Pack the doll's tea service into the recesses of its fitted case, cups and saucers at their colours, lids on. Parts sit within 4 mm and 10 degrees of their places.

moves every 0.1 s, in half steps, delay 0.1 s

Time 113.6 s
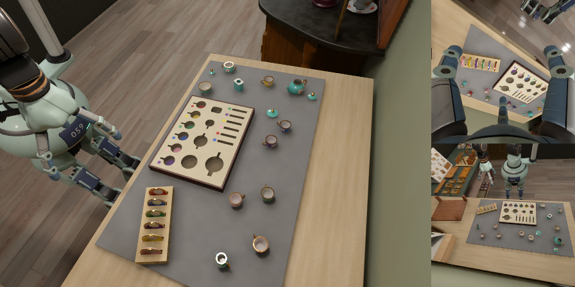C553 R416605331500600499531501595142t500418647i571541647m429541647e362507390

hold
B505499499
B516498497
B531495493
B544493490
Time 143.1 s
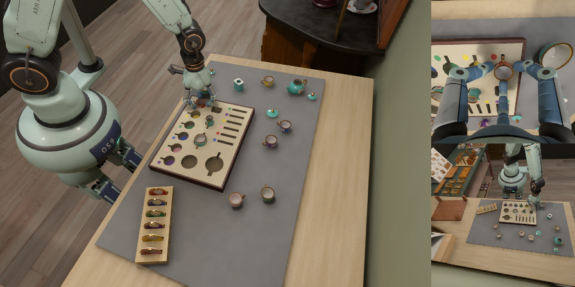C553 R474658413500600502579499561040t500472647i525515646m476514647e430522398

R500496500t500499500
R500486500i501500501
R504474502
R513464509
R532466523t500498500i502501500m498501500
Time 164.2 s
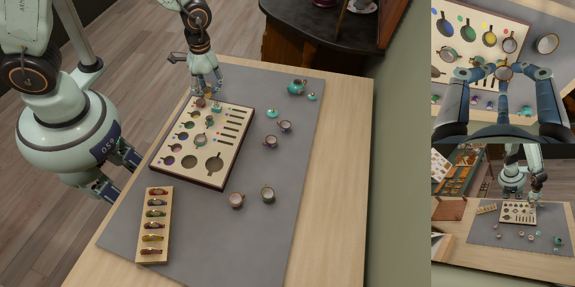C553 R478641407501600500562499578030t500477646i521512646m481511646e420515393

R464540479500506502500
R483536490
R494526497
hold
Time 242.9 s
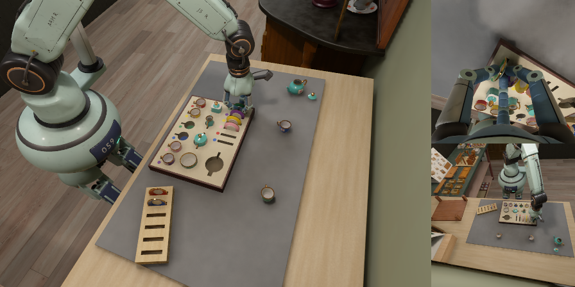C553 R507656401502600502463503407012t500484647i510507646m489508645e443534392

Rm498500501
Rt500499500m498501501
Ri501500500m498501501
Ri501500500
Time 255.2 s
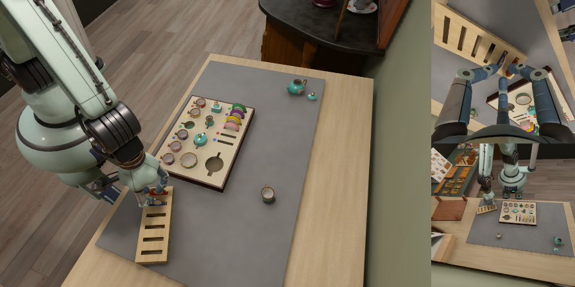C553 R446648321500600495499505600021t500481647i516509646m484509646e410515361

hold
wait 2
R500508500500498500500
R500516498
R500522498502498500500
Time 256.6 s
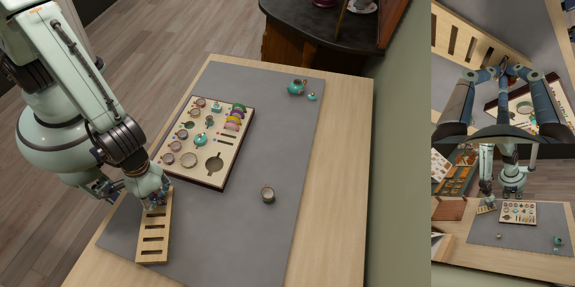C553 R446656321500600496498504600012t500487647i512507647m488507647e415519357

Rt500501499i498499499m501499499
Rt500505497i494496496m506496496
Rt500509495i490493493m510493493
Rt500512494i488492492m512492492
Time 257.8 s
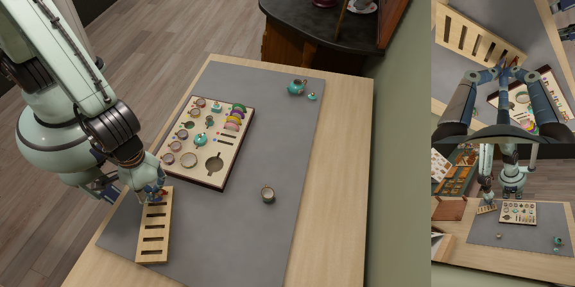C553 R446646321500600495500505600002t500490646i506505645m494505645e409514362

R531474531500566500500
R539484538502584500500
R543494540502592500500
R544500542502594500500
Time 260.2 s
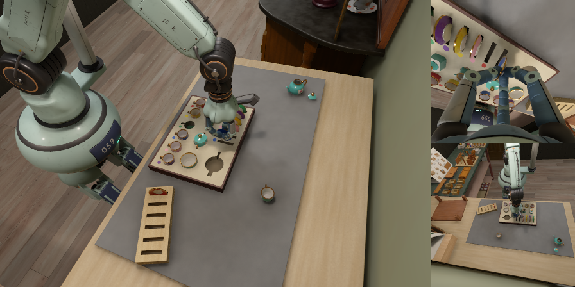C553 R493649367499600499464498407001t500490646i506505645m494505645e432525378

hold
R500500500
hold
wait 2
R502502500502502498500
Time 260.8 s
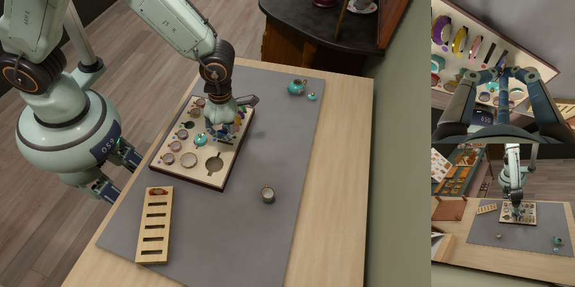C553 R493649367500600499464499407001t500490646i506505645m494505645e433525378

R504504498
R504508498502502498500
R504510498502500498500
R502510500
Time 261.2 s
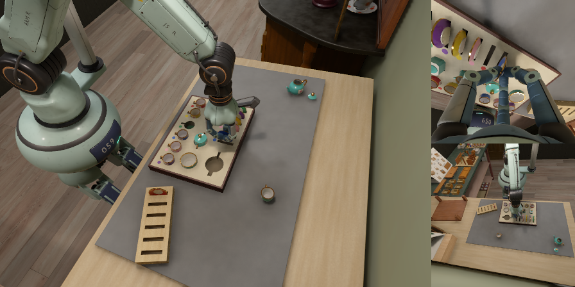C553 R494650367501600500462500407001t500490646i506505645m494505645e433526377

R500510502
R500510504
R500510502
R502510502
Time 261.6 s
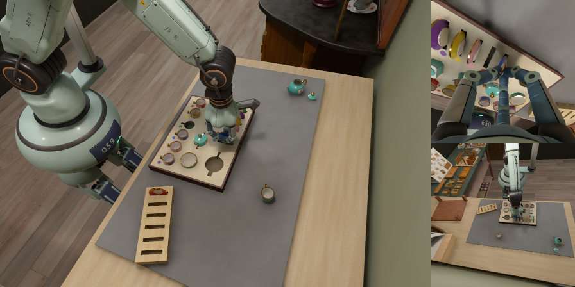C553 R494652368501600501463501407001t500490646i506505645m494505645e434527377

R502510502
R500510500i490492493m509492494
R500510500
R500508500
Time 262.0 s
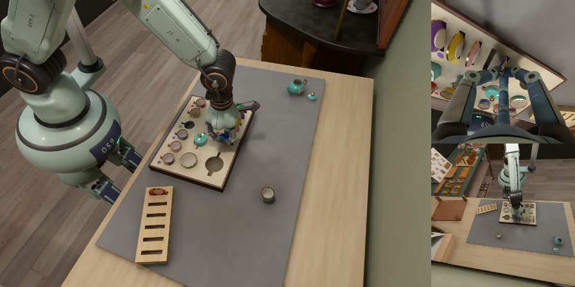C553 R494654368501600501463501407001t500490646i506505645m494505645e435528377

hold
hold
hold
Rt500505497i495496497m504496497
Rt500501500i499500500m501500500
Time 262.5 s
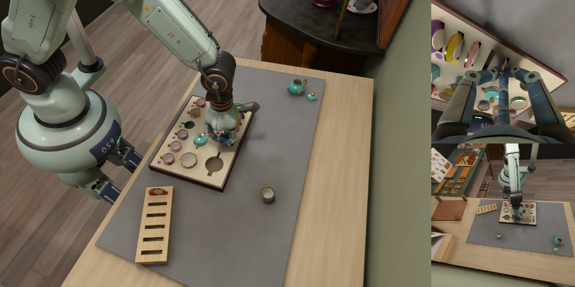C553 R494655368501600501463501407001t500490646i506505645m494505645e436528377

Rt500498500i502501500m498501500
Rt500496500i504502500m496502500
Rt500496500m496502500
Rt500497500
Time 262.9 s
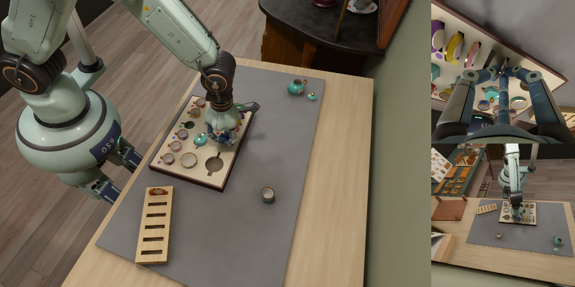C553 R494655368501600501463501407006t500487647i508506645m492507645e436528377

Rt500498500i503501501m497501501
Ri503501501m497500501
Ri503501501m497500501
Ri503501501
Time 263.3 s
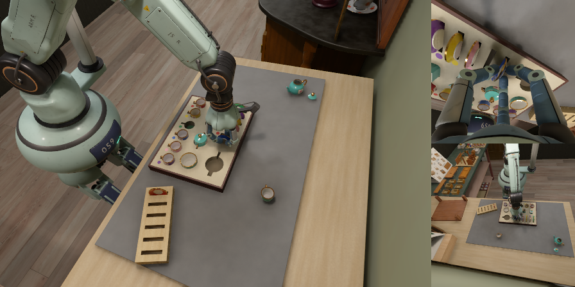C553 R494655368501600501463501407014t500484647i512508646m488508646e436528377

hold
Rm499501500
hold
Rt500497500i502501500m497501500
hold
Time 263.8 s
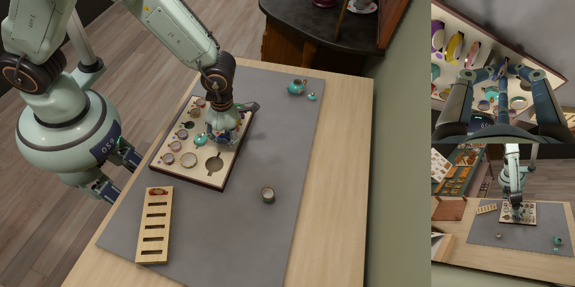C553 R494655368501600501463501407017t500484647i514509647m486508646e436528377

Rt500498500
hold
hold
hold
R500492502
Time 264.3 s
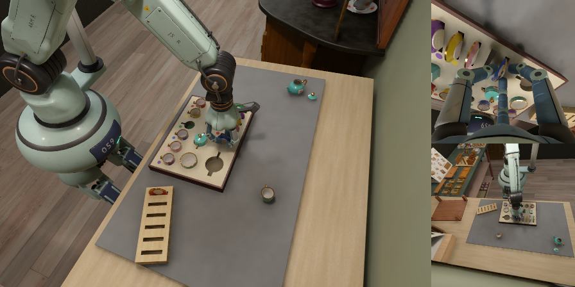C553 R494655368501600501463501407022t500481647i516510647m484509646e436528377

R502484502
R502474502
R502468500500498500500
R507466489500488500500
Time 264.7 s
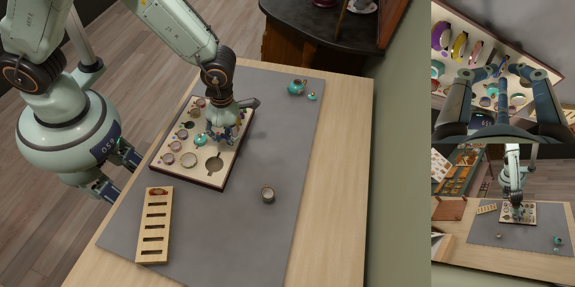C553 R494651368501600501463501407022t500481647i516510647m483509646e434527377

R516472473500476500500t500494500i505503500m495503500
R531482451500454500500t500487500i512506500m489507500
R542494431500436500500i511506500
R551500418500422500500
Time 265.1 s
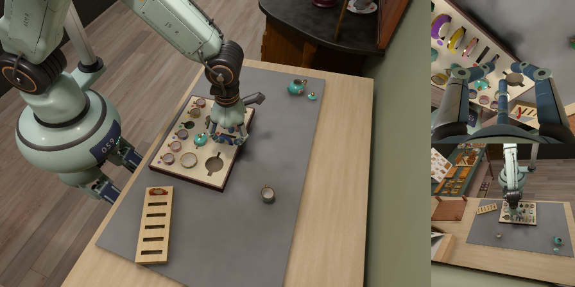C553 R499646360501600501488501401038t500472647i523513647m477513646e433526375

R556502411500416500500
R557502407500412500500
R555502406500412500500
R552508412500418498500
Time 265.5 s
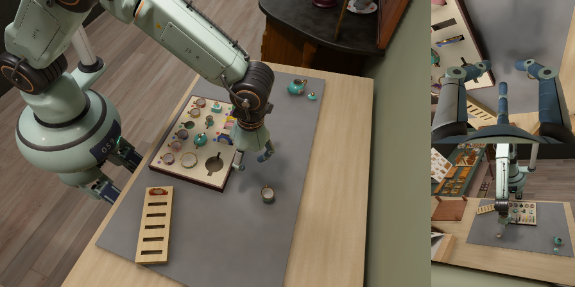C553 R511646341499600501549501413048t500468647i528516647m473516646e441537367

R547518420498424498500
R536528439498442498500
R524534458498460498500
R512530481498480498500
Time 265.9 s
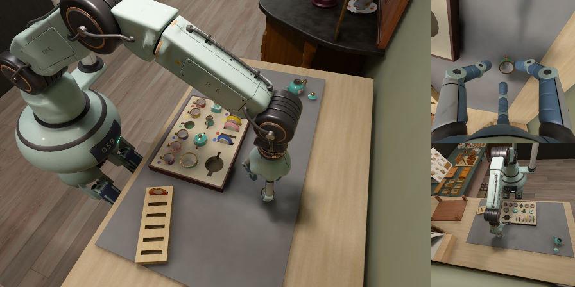C553 R520650325499600501585501447048t500468647i528516647m473516646e447551358

R505522492
R500512500500498500500
R500504500
hold
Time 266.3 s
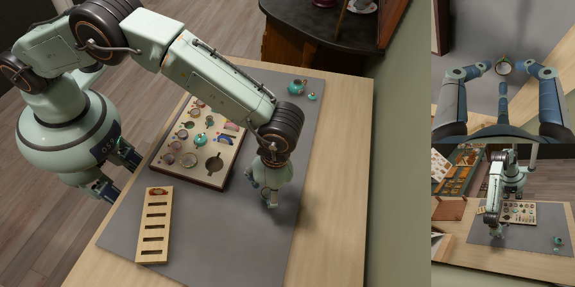C553 R521655324500600500588500453048t500468647i528516647m473516646e449556356

R500500500
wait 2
R502506500
R502514500
R502518500
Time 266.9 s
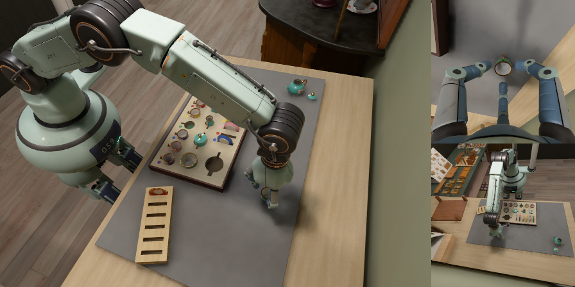C553 R521655324500600500588500453048t500468647i528516647m473516646e449557356

R502518500t500506500i495497500m504498500
R500514500
R500508500498500498500t500506500i495497500m504498500
R500504498t500506500i495497500m504498500
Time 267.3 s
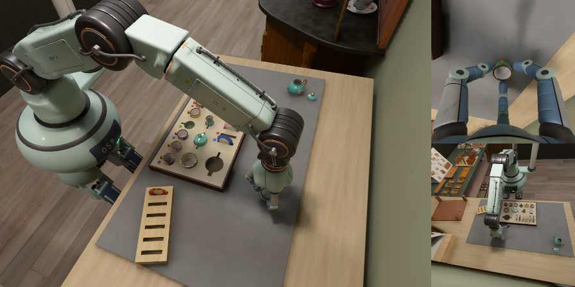C553 R521659324500600500588500453039t500473647i524514647m476514646e450559356

Rt500506500i495497500m504498500
Rt500506500i495497500m504498500
Rt500503499i497498499m502498500
Rt500506497i492495496m506496497
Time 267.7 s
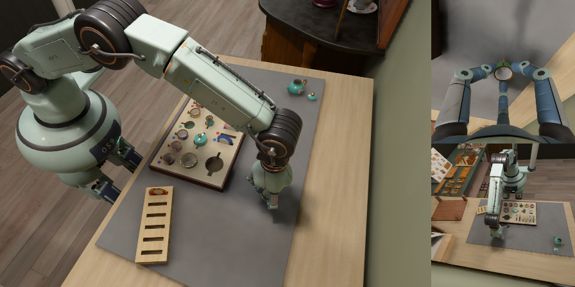C553 R521659323501600499588499453032t500478648i521512648m478513647e450558356

Rt500510495i488493493m511493494
R500498502t500511495i487492493m512493494
R495488506500496500500i488493494
R489476513500492500500t500510496
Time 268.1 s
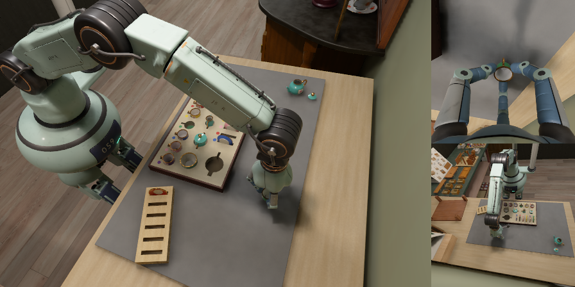C553 R521659324501600499588499453030t500479647i520512646m479512646e450558356

R475458530500486500500
R458444548502476500500
R442440567502466500500
R431442580500460500500
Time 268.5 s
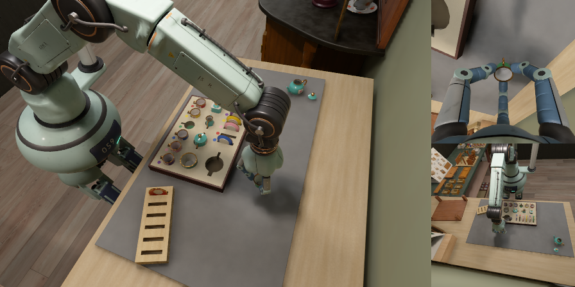C553 R514649331501600500594499466030t500479647i520512646m479512646e445547360

R426456584500458502500
R424472586502456502500
R424486586502456502500
R424494588502456502500
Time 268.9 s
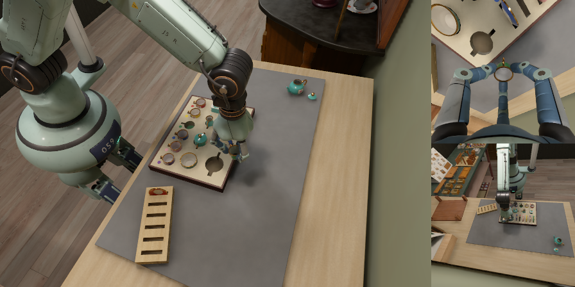C553 R498641350501600500600499498030t500479647i520512646m479512646e433528370

R424498588502456500500
R424498588500456500500
R424500586500456502500
R426502584502458502500
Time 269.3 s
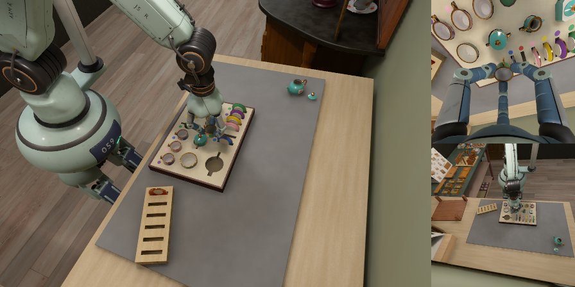C553 R482641369501600500595499530030t500479647i520512646m479512646e422517378

R431510580502460502500
R435522575502462502500
R449532558502470500500
R467536537502482500500
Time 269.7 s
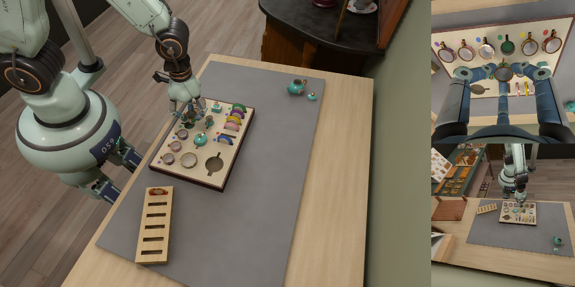C553 R467644386501600500582499557030t500479647i520512646m479512646e415512385

R482532517502490502500
R493524505
R500512500500500500500
hold
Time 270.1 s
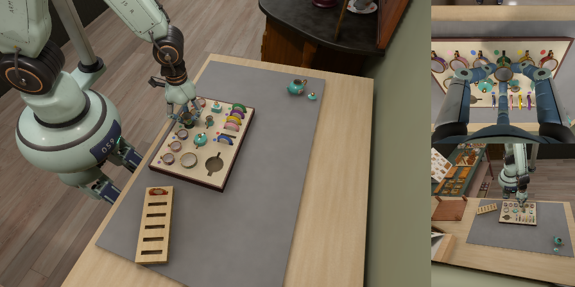C553 R464650389500600501578499562030t500479647i520512646m479512646e418514386

hold
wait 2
R500502500
R502506502500502498500
R502510502
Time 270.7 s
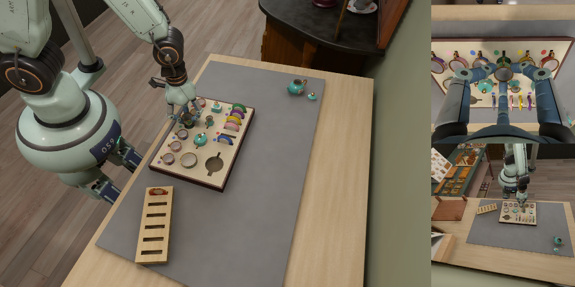C553 R464651389501600501579499562030t500479647i520512646m479512646e418514386

R500510502500502500500i489492495m512494495
R500510500
R500510500
R500510500
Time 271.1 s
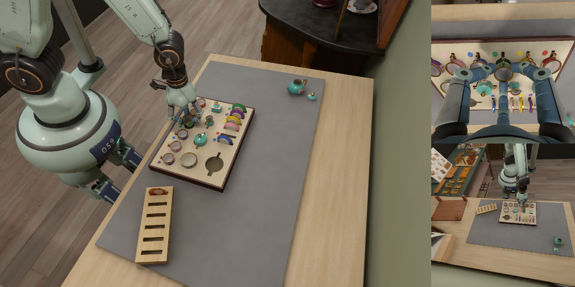C553 R464653389501600501579499561030t500479647i520512646m479513646e420515386

R500510500
R500510500
R500508500
R500508500
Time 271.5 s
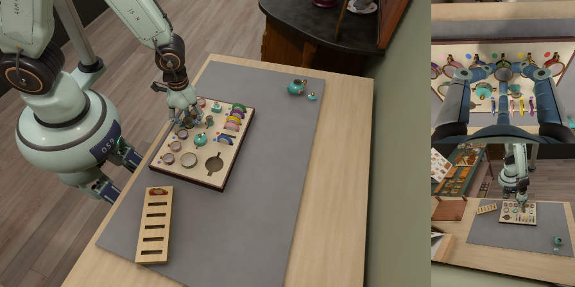C553 R464655390501600501579499561030t500479647i520512646m479513646e422516386

R500510500
R500510500
R500510500
R500508500
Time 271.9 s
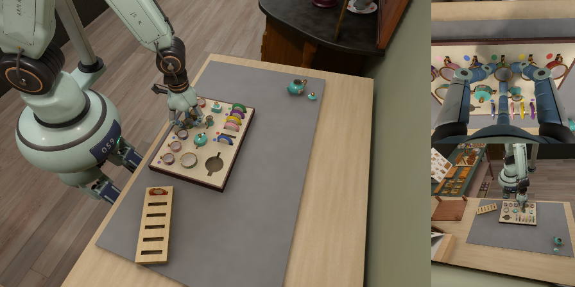C553 R464657390501600501579499561030t500479647i520512646m479513646e424517386

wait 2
Rt500507497i491495496m508495497
Rt500502499i497498499m503498499
Rt500499500i501500500m499500500
Rt500497500i503501500m497502500
Rt500495500i504502500m496503500
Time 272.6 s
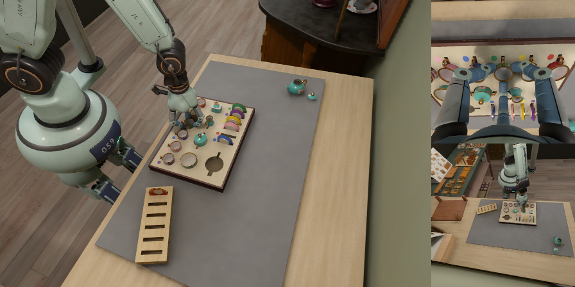C553 R464658390501600501579499561033t500477647i522512647m478513646e424518386

Ri503502500
Rt500496500m499500500
hold
R500498500
R500488500m500499501
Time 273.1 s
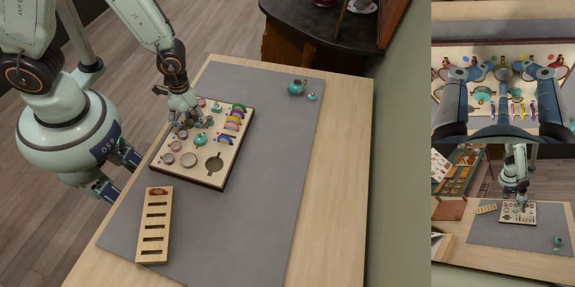C553 R464658390501600501579499561042t500471647i525514647m475515646e424518386

R500476498
R497464490500496500500
R492454477500490500500t500505500i495498500m505497500
R486452455500480502500
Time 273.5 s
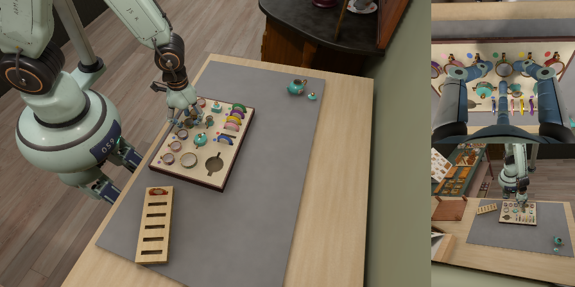C553 R464653389501600501579499562042t500471647i525514647m475514647e420515386

R478460432498468502500t500505500i495498500m505497500
R474476411498460502500t500505500i495497500m505497500
R471490401498456502500t500505500i495497500
R467498395496454502500t500503499i496497498m505497498
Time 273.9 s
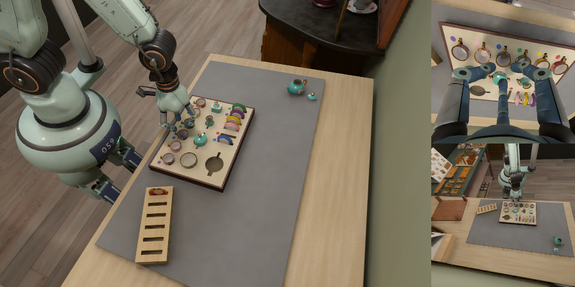C553 R459645375500600500563500577029t500477647i520512647m481511647e411510382

R467500395496454502500t500501500i499499500m501499500
R467500395496454502500t500501500
R467502395496454502500i500500501
R469504399496456502500
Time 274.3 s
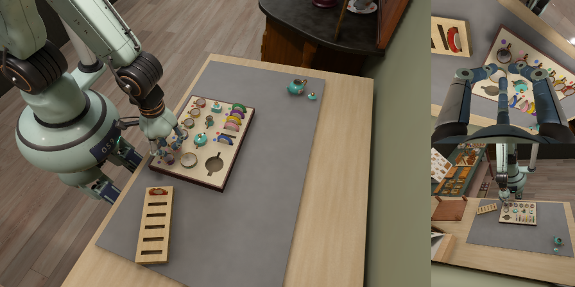C553 R452644352500600498533502594023t500480647i517510647m484509647e408510374

R472504407496458502500
R480510430496468500500
R484516452496478500500
R492516475
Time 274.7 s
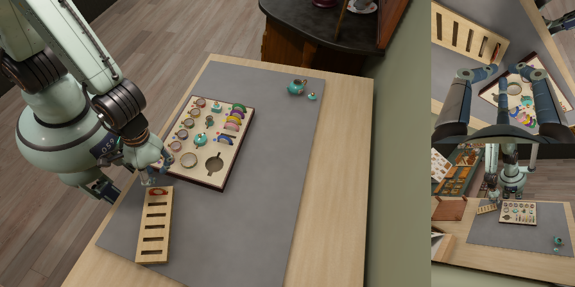C553 R446645332500600496504504600022t500481646i516509647m483509647e408512367

R499514492
R500508498498500500500
hold
hold
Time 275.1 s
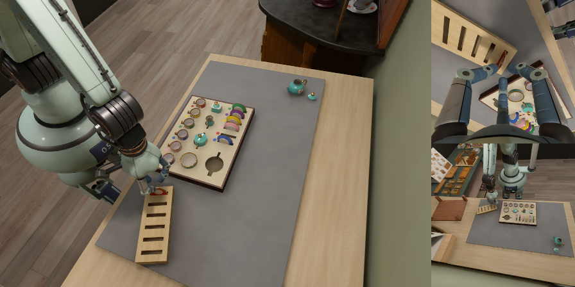C553 R445648329500600495499505600022t500481646i516509647m483509647e409513365

hold
hold
R500508500500498500500
R500514500500496502500
R502522498
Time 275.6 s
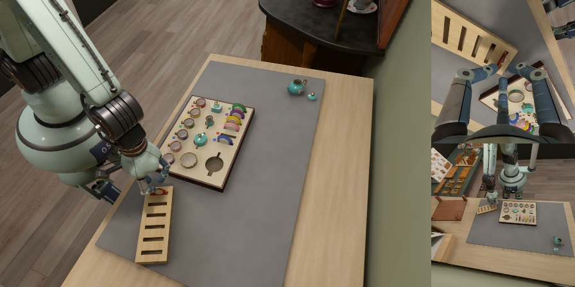C553 R445649329501600495499505600022t500481646i516509647m483509647e410514364

R502526498
R500524500
R498520500t500505500i495497500m505497500
R500514500
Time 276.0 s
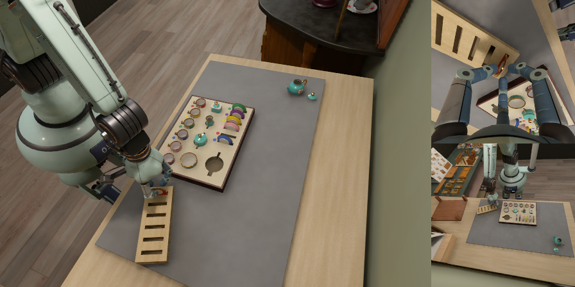C553 R446654329500600495498505600022t500481646i516509647m483509647e413516362

R500508500t500505500i495497500m505497500
Rt500505500i495497499m506497499
Rt500505500i495497499m505497499
Rt500501500i495497500m505497500
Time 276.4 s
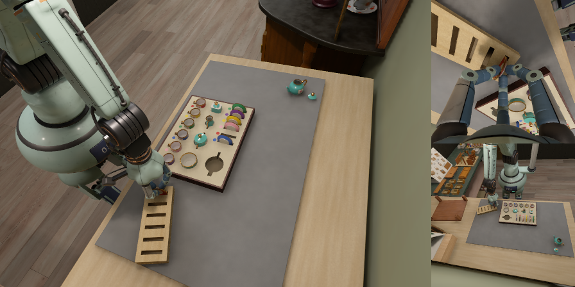C553 R446656329500600495498505600009t500487647i511506647m489506647e415517361

Rt500503498i496498498m503498498
Rt500507496i492495495m508495495
Rt500512493i489492491m511492491
Rt500511494
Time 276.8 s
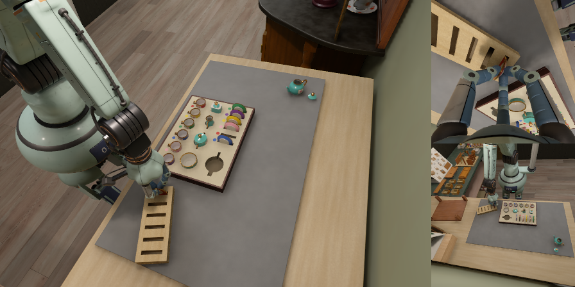C553 R446656329500600495498505600003t500488646i507505646m493505646e415517361

R500492500t500511494i491492493m510492493
R500484500t500511495i491492494
R500474500500502500500m509492494
R504466502500506500500
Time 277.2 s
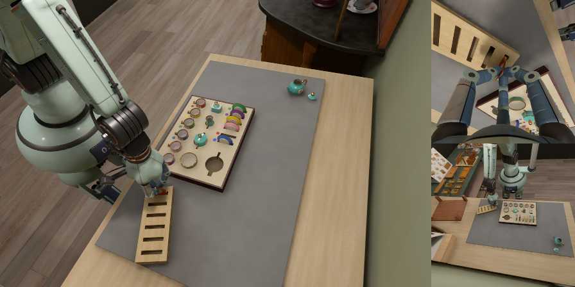C553 R446654329500600495498505600001t500489646i506504645m494504645e413516361

R509456509500518500500
R519454516502534500500
R530456525502558500500
R539462534502578502500i492491494
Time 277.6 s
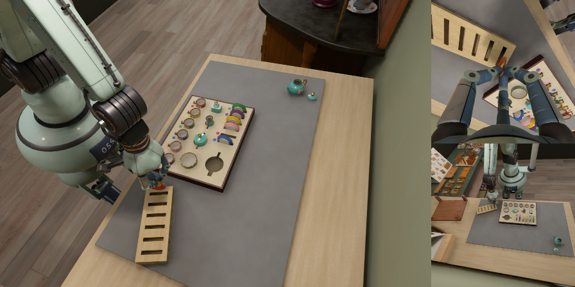C553 R448645331499600495512505599001t500489646i506504645m494504645e409513366

R545470538500588502500
R547480540500594500500
R546490542500596498500i489493493m511493493
R548498542502598498500
